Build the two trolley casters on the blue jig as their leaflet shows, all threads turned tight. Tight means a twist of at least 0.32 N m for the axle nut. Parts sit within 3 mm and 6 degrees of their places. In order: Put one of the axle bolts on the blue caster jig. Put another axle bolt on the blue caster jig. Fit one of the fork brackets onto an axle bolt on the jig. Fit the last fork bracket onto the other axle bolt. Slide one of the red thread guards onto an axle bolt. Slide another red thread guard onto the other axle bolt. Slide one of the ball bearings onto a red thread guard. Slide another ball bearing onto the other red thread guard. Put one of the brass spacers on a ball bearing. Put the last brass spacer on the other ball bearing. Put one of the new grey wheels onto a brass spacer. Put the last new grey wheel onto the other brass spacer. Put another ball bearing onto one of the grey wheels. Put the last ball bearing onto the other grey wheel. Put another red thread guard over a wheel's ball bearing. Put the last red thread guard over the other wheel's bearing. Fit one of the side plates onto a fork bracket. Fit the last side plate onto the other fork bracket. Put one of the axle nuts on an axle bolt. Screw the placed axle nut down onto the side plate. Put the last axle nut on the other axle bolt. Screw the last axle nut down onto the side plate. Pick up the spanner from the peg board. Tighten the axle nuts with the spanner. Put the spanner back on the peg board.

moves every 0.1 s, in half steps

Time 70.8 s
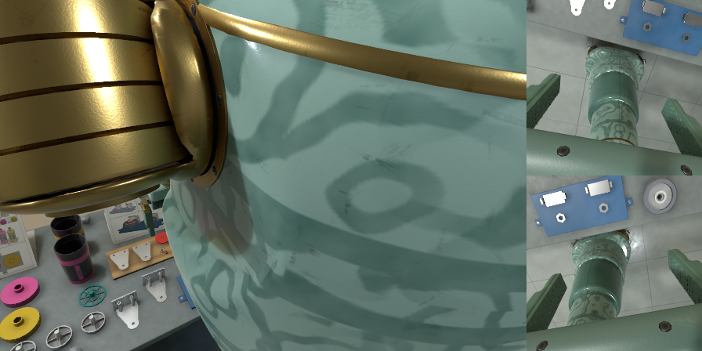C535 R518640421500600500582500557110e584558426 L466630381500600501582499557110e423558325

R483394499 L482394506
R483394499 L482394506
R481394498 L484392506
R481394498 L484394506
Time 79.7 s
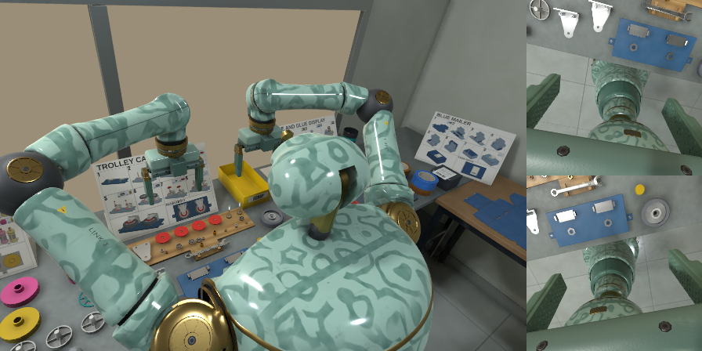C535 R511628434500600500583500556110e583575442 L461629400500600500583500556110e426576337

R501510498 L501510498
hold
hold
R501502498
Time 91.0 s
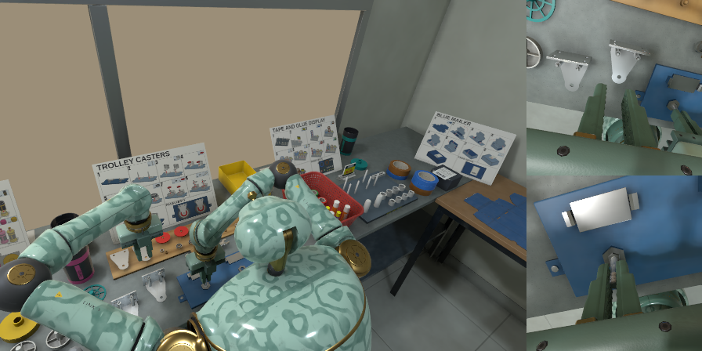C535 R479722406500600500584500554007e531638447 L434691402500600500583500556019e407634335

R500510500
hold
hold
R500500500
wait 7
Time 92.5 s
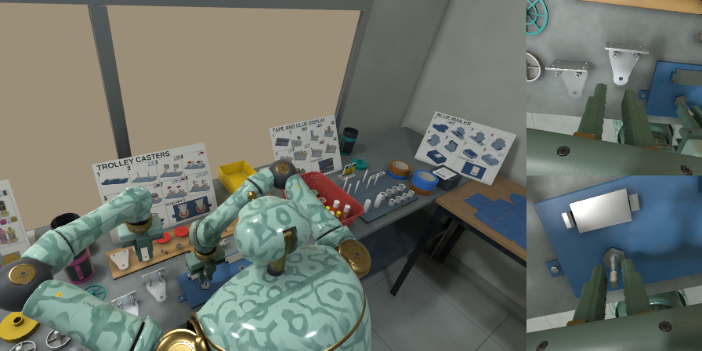C535 R479721407500600500584500554018e531638447 L434693403500600499592500540019e406636337

R504440510 L502526510500558500500
R508428523500500500504 L502528510500562500500
R514450554 L504528510502564501500
R519478584 L504528510503564499500
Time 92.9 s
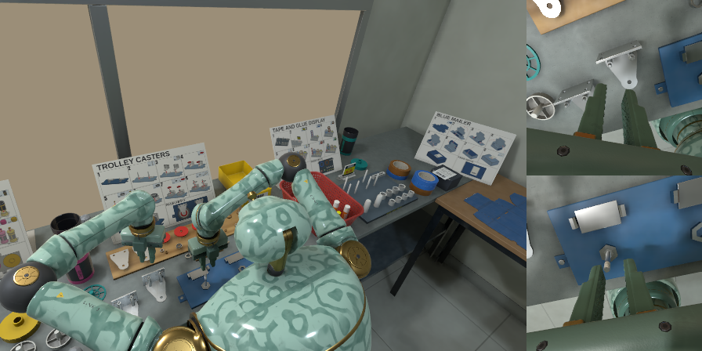C535 R480709413500600500584500554022e539631449 L435699405500600500600500495019e404643340

R523496599 L503528512501562498500
R525502600 L502526512500562500500
R523502599 L502526510500562500500
R523502599 L502528510500562500500
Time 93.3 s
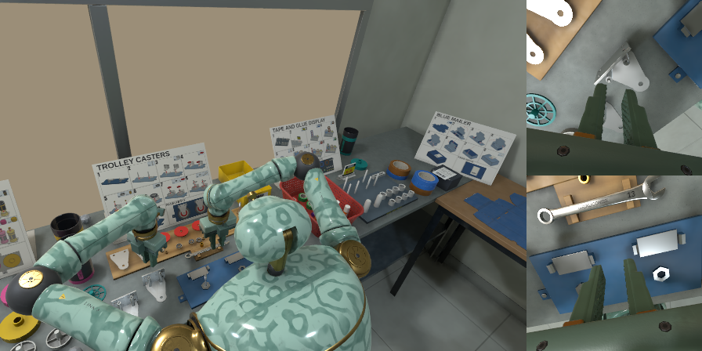C535 R485709434500600499584500554022e551635457 L435706408500600499587500450019e403651343

R523502599 L502528512502560501500
R525502600 L502524510502554501500
R525500600 L501518507500542500500
R523500599 L502512505500530500500
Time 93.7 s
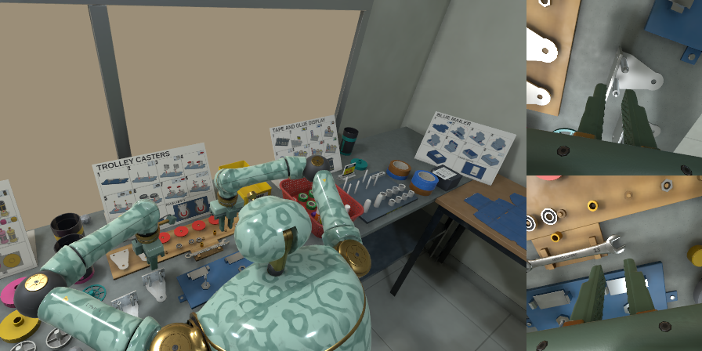C535 R490709456500600499584500554022e561640462 L436711410500600500560500420019e403657346

R523502599502498501500
R523500599 L501500498500504500500
R523500599
R522500596
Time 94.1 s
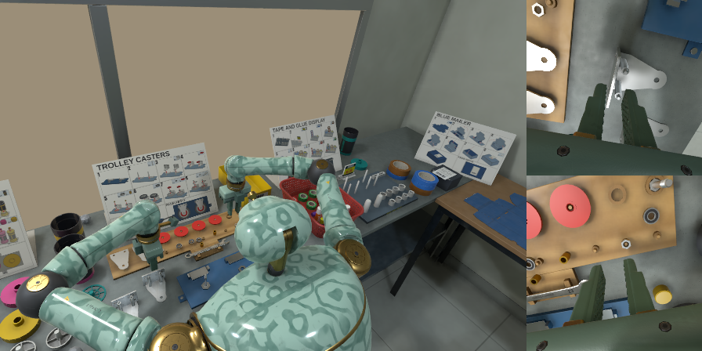C535 R495710478500600499583501555022e566645465 L436712410500600500555500416019e403658346

R522502592501500498500
R520500587
R515500567
R509500545
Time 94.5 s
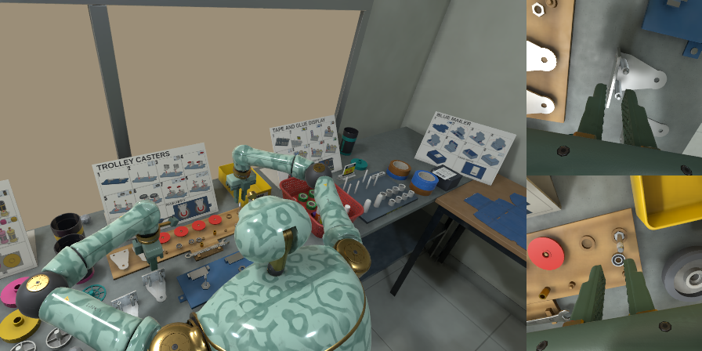C535 R500710496500600499583500555022e564650465 L436712411500600500555500416019e403658346

R504498521
hold
R498498499
hold
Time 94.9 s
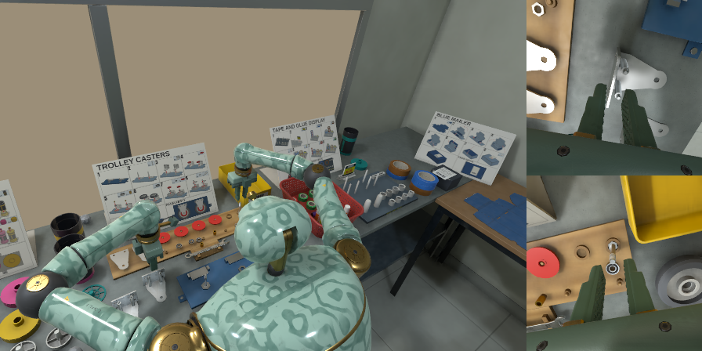C535 R500710499500600499583500555022e564651465 L436712410500600500555500416019e403658346

hold
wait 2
R499498497
L499500497
hold
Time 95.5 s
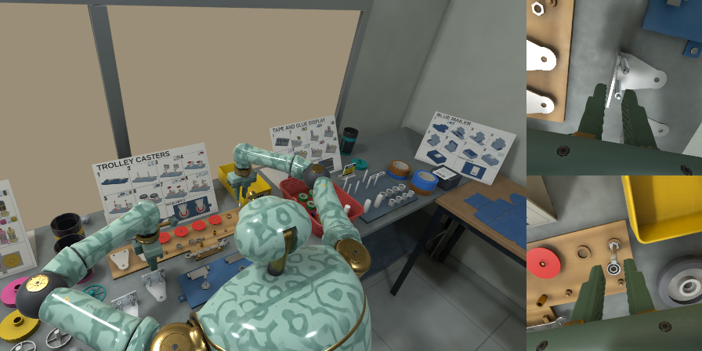C535 R500710499500600500583500555022e563651465 L435712410500600500555500416019e403658346

hold
hold
R501516498
R502534496
R502542496
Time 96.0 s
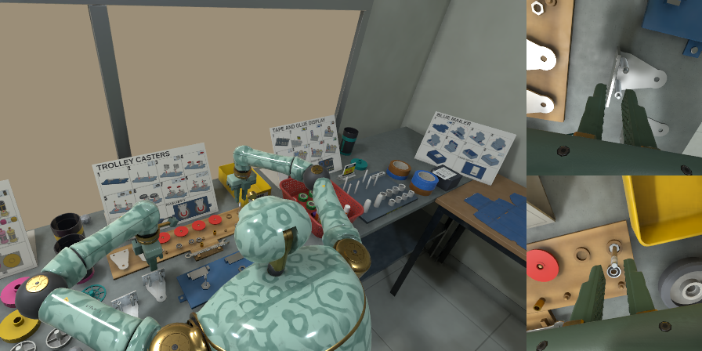C535 R500714499500600500583500555022e564653466 L435712410500600500555500416019e403658346

R501538498
R501534498
R500530500
R501518498
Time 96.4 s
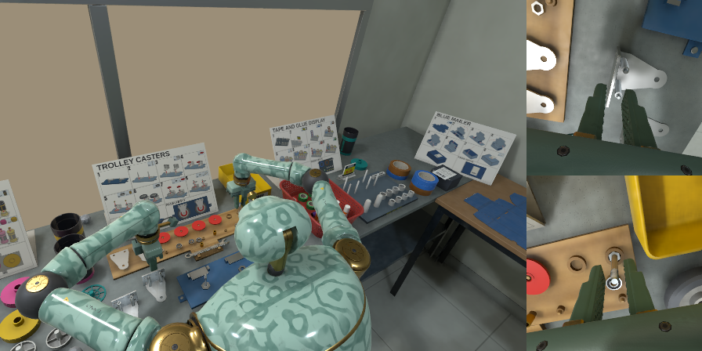C535 R500722499500600499583500555022e563657466 L435712410500600500555500416019e403658346

hold
hold
hold
R500500500500500500478
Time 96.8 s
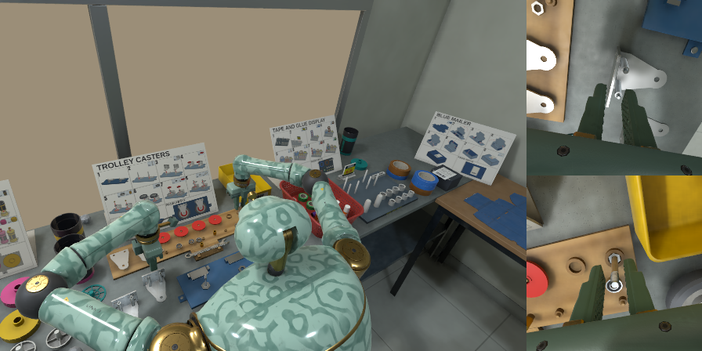C535 R500723499500600500583500555022e563657466 L435712410500600500555500416019e403658346

hold
hold
hold
hold
hold
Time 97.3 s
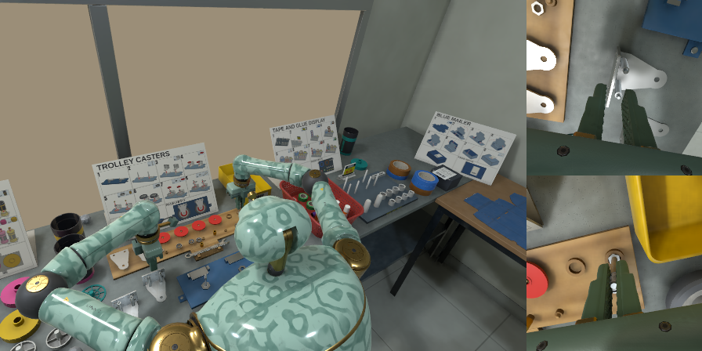C535 R500723499500600500583500555007e563657466 L435712410500600500555500416019e403658346

R501482498
R502464496
R503452482
R506454459
